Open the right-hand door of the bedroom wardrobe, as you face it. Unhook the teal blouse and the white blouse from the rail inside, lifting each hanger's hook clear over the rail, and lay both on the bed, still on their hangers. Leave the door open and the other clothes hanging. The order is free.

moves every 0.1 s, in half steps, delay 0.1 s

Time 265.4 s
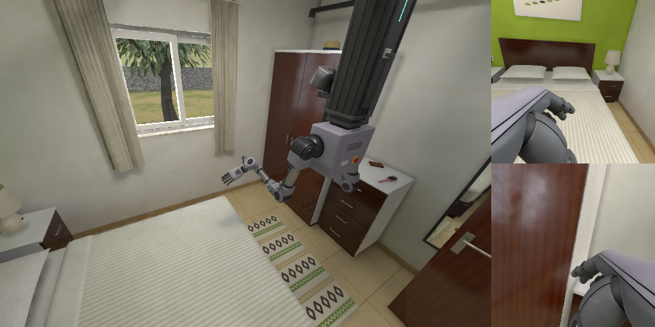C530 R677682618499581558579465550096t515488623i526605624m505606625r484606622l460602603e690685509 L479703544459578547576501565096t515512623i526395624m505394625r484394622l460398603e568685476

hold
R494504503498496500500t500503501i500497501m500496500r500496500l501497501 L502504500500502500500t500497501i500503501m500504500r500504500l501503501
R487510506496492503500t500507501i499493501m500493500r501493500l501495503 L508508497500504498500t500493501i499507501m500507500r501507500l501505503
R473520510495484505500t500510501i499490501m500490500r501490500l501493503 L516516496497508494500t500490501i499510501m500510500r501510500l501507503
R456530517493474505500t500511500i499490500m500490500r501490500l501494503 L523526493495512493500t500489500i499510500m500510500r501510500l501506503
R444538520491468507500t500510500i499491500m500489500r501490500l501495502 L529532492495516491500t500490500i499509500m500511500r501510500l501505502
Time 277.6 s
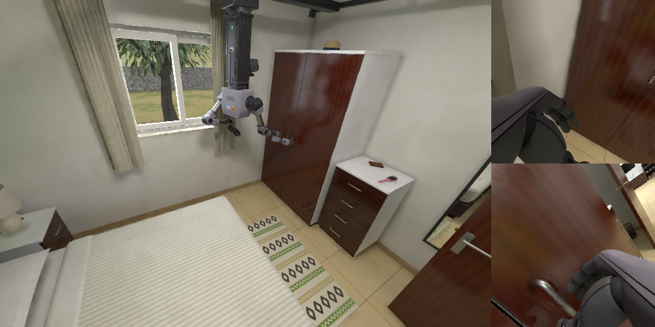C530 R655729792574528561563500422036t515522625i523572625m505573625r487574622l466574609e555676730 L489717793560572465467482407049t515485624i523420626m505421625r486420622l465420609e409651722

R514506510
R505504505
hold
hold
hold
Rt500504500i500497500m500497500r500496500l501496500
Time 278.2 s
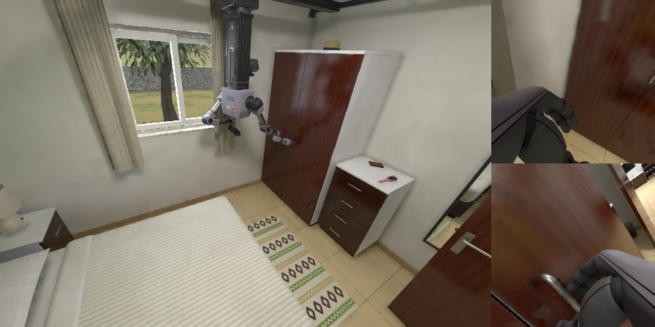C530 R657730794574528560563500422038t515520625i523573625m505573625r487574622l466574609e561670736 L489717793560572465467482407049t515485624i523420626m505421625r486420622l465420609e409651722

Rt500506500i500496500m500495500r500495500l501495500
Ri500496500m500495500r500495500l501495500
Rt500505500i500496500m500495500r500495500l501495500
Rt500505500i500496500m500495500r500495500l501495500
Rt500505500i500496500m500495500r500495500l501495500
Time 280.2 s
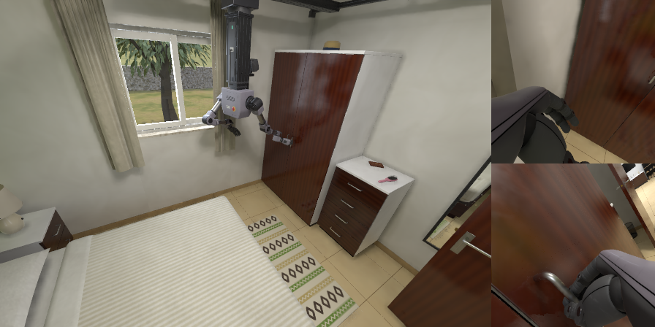C530 R657729795574528561563501422000t514544623i521551624m505551625r488559622l471550609e561670737 L489717793560572465467482407049t515485624i523420626m505421625r486420622l465420609e409651722

Rt507532482r501493497
hold
Rr501492497
hold
R499502492t508533482
R492502489
R483502482498498500500
R472504474t508533481
R460504463500496500500i499484491
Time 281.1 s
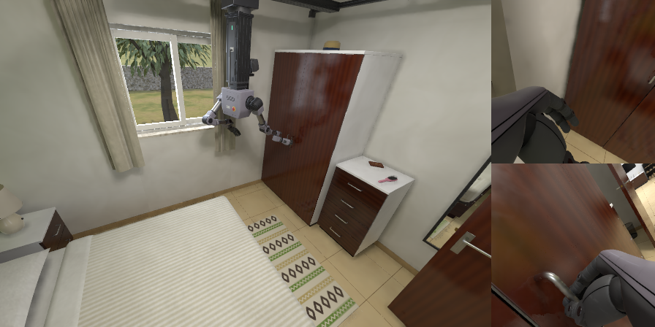C530 R656729794574529561563500423000t514544623i521551624m505551625r488559622l471549609e559672735 L489717793560572465467482407049t515485624i523420626m505421625r486420622l465420609e409652722

R451502455500494500500
R441502440500492500500i499484492
R429502428500492500500
R421502417500492500500t507533481i499486493r500494498
R422502410500492500500l500498499
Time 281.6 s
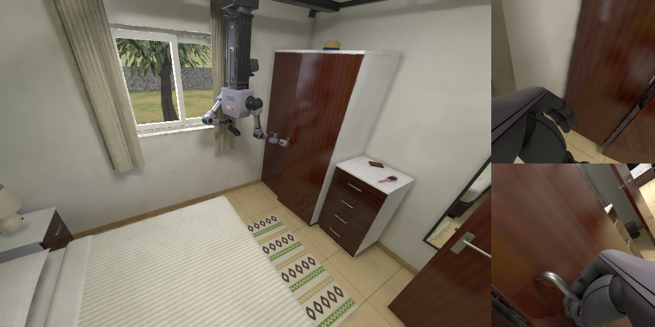C530 R642730783571529564567500426000t513544623i521550623m505550625r488558622l471549609e541684716 L489717793560572465467482407049t515485624i523420626m505421625r486420622l465420609e409652722

R425502406502492500500
R429502403502492500500
R433502401500492498500t507534480
R436502396500492498500
R440502394502492500500r500494498
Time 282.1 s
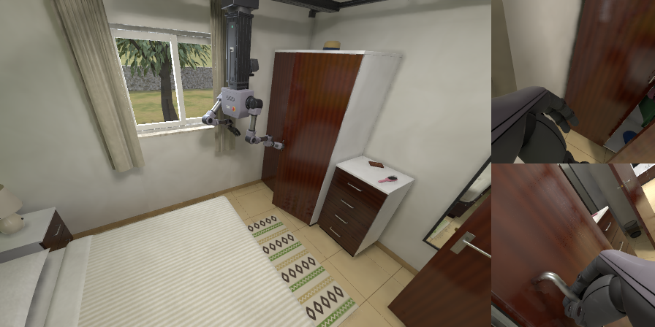C530 R623730762566530569572500431000t513544623i521550623m505550624r488557622l471550609e521686692 L489717793560572465467482407049t515485624i523420626m505421625r486420622l465420609e409652722

R446502393502492500500
R452502392502492500500r500495498
R455502389502492500500
R461502386502492500500
R465502388502494500500
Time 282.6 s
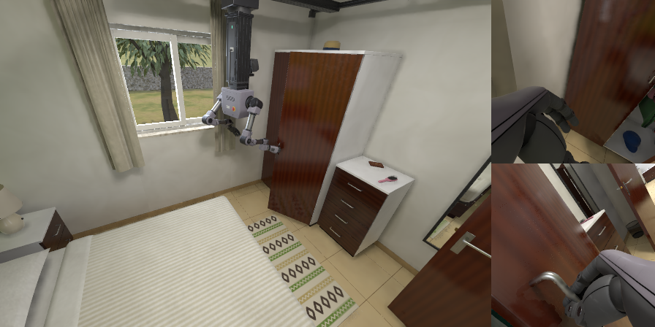C530 R607730736561530573577500436000t513544623i521550623m505550624r488556621l471550609e509678666 L488717793560572465467482407049t515485624i523420626m505421625r486420622l465420609e409652722

R469502385502494500500
R475500386502494500500l500498499
R479502386502494500500
R485502383504494499500
R489502382502494500500l500498499
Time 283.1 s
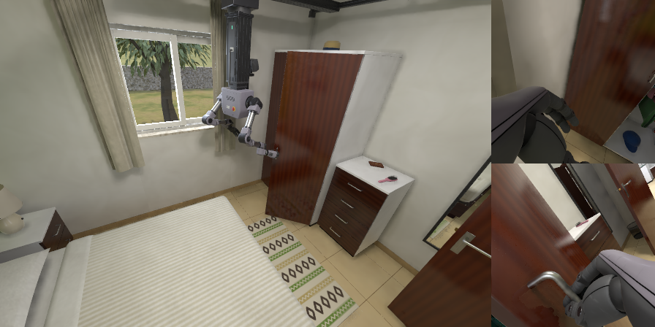C530 R598730708557530577580500440000t513545623i521550623m505550624r488556621l471551609e506664644 L489717793560572465467482407049t515485624i523420626m505421625r486420622l465420609e409652722

R493500382502494500500
R499500383502494500500l500498500
R503500382504494499500t507533481l500499500
R507500384504494499500l500498499
R513502385l500497499
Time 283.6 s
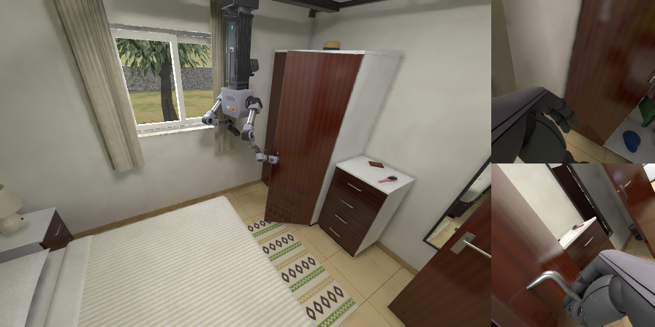C530 R595730678552530580584500445000t513545623i521550623m505550625r488555621l471552609e512651629 L489717793560572465467482407049t515485624i523420626m505421625r486420622l465420609e409652722

R518502386502496500500l500497499
R522502386502494500500l500498499
R526500387
R530502388502496502500
R534502390502496502500l500499500
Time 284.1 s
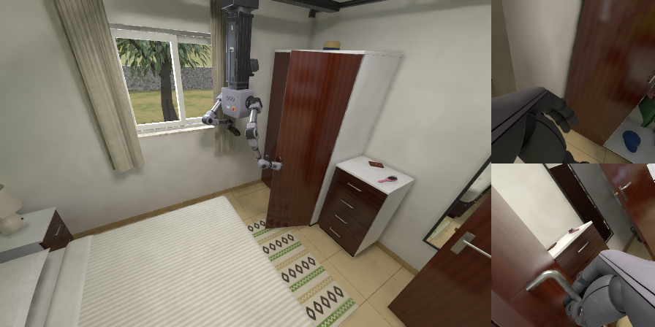C530 R599730649549530582586499449000t513545623i521550623m505551625r489555621l471553609e521646624 L489717792560572465467482407049t515485624i523420626m505421625r486420622l465420609e409652722

R537502395502496500500
R532500414502496500500
R524502442l500497499
R515502467
R506502489504500501500
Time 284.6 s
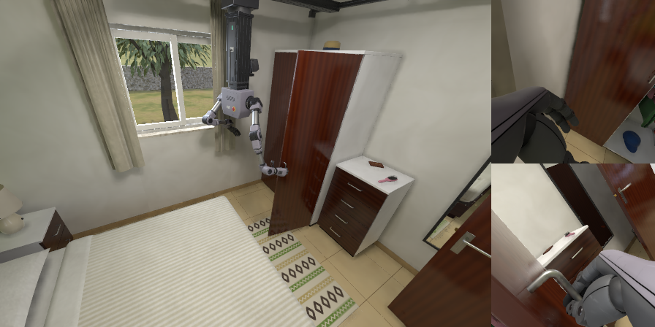C530 R606730625545530584588499453000t513547622i521550624m505551625r488556621l470554610e530653628 L489717792560572465467482407049t515485624i523420626m505421625r486420622l465420609e409652722

Rl500497499
hold
hold
R498500498t507527485i499488494m500492496r500498499l500499500
R497500496t504507496i500501499m500504499r500505500l499505500
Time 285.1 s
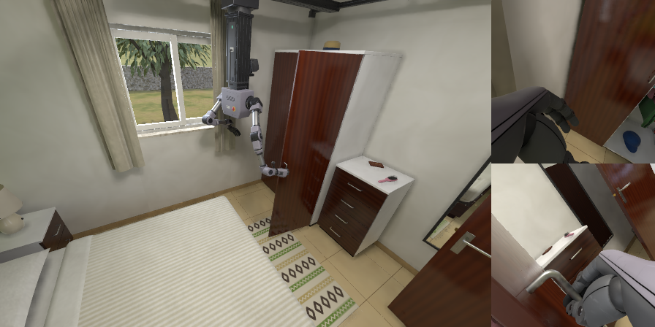C530 R607730623545529584588500453000t513546622i521550624m505551625r488556621l470554609e531655630 L489717792560572465467482407049t515485624i523420626m505421625r486420622l465420609e409651722

R497500494t502483502i502516502m500514501r499513501l496517501
R497498492t501474502i502520501m500518500l497515500
R495496493t501476502m500516500r499510500
R495496491500500500500i501508500m500509500r499506499l499506499
R490496487t501490501
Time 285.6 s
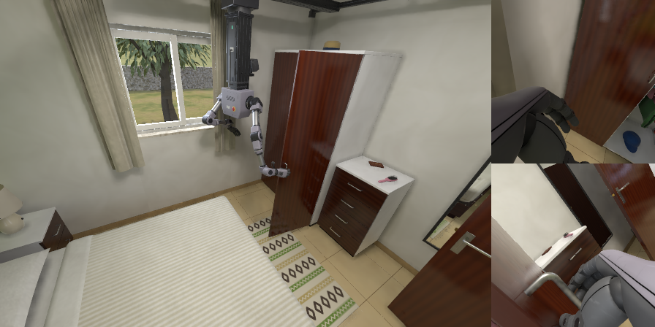C530 R606730622545529585588500453030t515526624i523571625m505571625r487570622l467570610e531655630 L489717792560572465467482407049t515485624i523420626m505421625r486420622l465420609e409652722

R489494479t500497500r500502500
R486490476
R486492476t500501500
R489492477
R491494483
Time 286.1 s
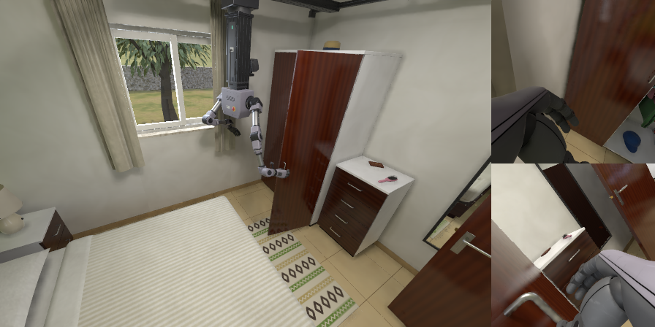C530 R603728616545529584588500453037t515521624i523572625m505573625r487573622l466574609e531656630 L489717793560572465467482407049t515485624i523420626m505421625r486420622l465420609e409651722

hold
hold
hold
R500500500
B501500495
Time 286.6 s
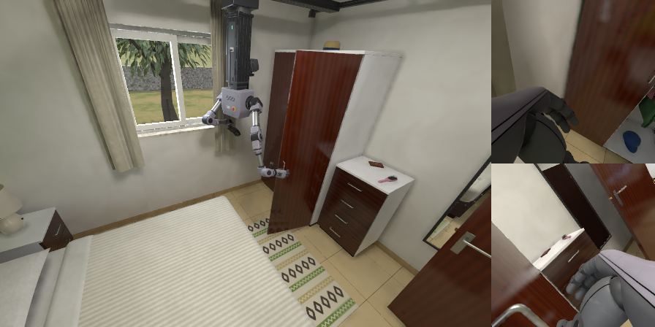C530 R602727615545529585588500453037t515521624i523572625m505573625r487573622l466574609e532657631 L489717793560572465467482407049t515485624i523420626m505421625r486420622l465420609e409651722

B504499487
B508498477
B511497467
B514497458
B517496449
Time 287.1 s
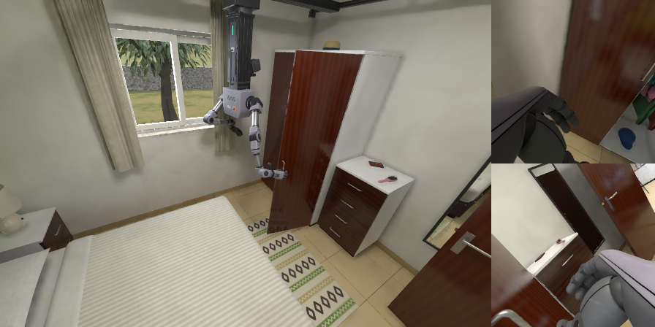C530 R597727608551529581585500447037t515521624i523572625m505573625r487573622l466574609e528657630 L496717794558572461460482410049t515485624i523420626m505421625r486420622l465420609e411651728

B519495441
B521495434
B523494428
B525494424
B527493419
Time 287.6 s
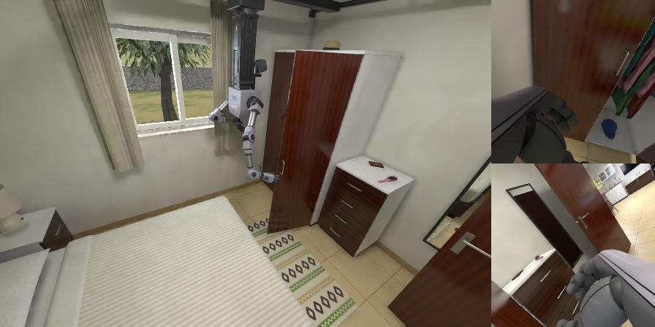C530 R576727591568529567570500429037t515521624i523572625m505573625r487573622l466574609e515657628 L520717794547572449441482421049t515485624i523420626m505421625r486420622l465420609e422652748

B527493418
B527492415
B528492414
B528492413
B527493417
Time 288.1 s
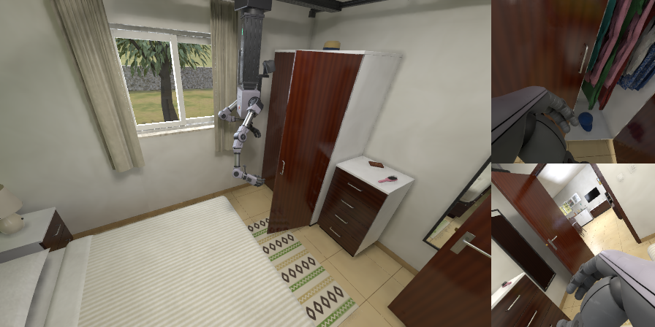C530 R544727576585529544546500411037t515521624i523572625m505573625r487573622l466574609e497657629 L551717787530572437420482442049t515485624i523420626m505421625r486420622l465420609e444652772

B526493419
B525493422
B524494427
B521495435
B519495441
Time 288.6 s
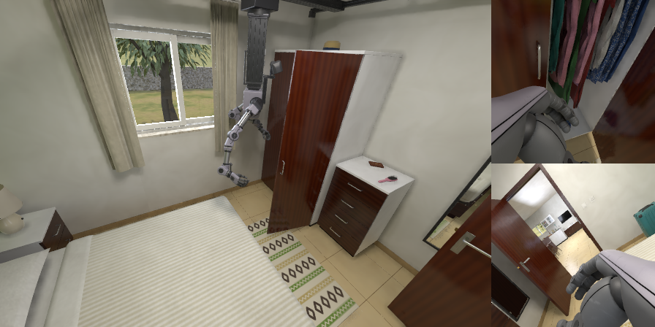C530 R511727571594529519520500402037t515521624i523572625m505573625r487573622l466574609e480657635 L576717772511572431407482467049t515485624i523420626m505421625r486420622l465420609e469652787

B517496449
B514497458
B511498466
B507498476
B504499486
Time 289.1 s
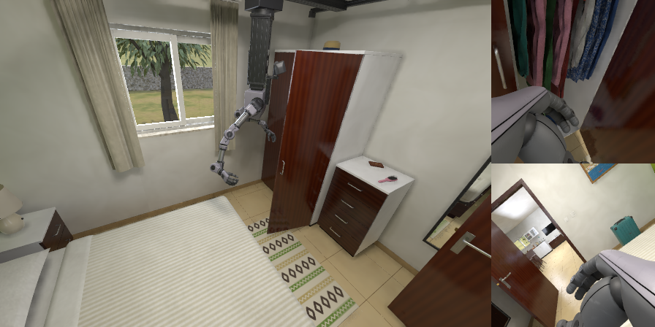C530 R493727573596529504504500400037t515521624i523572625m505573625r487573622l466574609e472657642 L589717760500572430403482482049t515485624i523420626m505421625r486420622l465420609e487652793

hold
hold
hold
hold
hold
R507510505500500502500 L522492497499498496500t500497500i500503500m500503500r500503500l501503500
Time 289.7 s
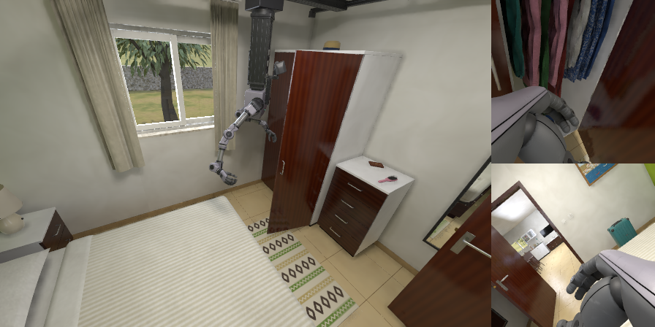C530 R491727573596529502502500400037t515521624i523572625m505573625r487573622l466574609e470657643 L590717759499572430403482483049t515485624i523420626m505421625r486420622l465420609e489651794

R514520512503500504500 L546484495499496492500t500495500i500505500m500505500r500505500l501505500
R524534523505502505500 L576472493496494488500i500505500m500505500r500505500l501505500
R526542528505502507500 L592464493496492484500t500496500m500501500
R531544534505500507500 L602454491495490482500t501484497i499508498m500504499r500502500
R533542534507500507500 L602448491495488482500t499500500i500501500m500501500l500501500
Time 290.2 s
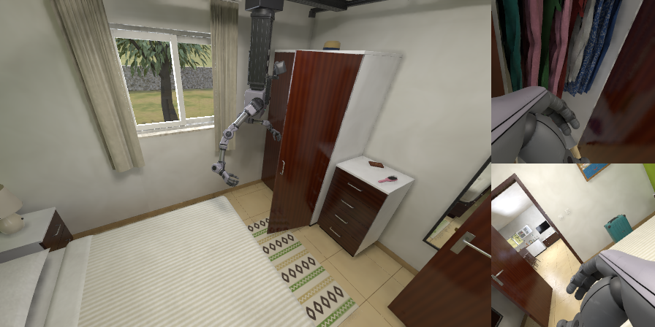C530 R495735578594533502501503400037t515521624i523572625m505573625r487573622l466574609e469657645 L606711758509569429403491479039t515480624i523426626m505426625r487426622l466425609e496660793

R533540534507500509500 L598444492495488481500t499503500
R534540535507498509500 L594440492495488481500
R536540539505498509500 L592434494493488481500
R538536539505498509500 L588430495493488481500
R536534539505496509500 L585426498493488481500
